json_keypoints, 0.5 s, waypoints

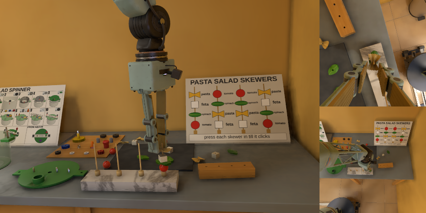R 699 193 136, 0 0 -100, -85 -53 0, 30. Base. Camera 405 -496 404, 40 89 -21, 90 -42 -6
{"arm": {"points": [699.5, 193.1, 256.3, 720.4, 205.9, 136.2, 678.2, 179.8, 136.4]}, "base": [0.0, 0.0, 0.000]}

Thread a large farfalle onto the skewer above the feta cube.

{"arm": {"points": [698.9, 192.5, 246.5, 726.9, 209.6, 126.6, 671.6, 175.4, 126.5]}, "base": [-0.1, 0.1, 0.000]}
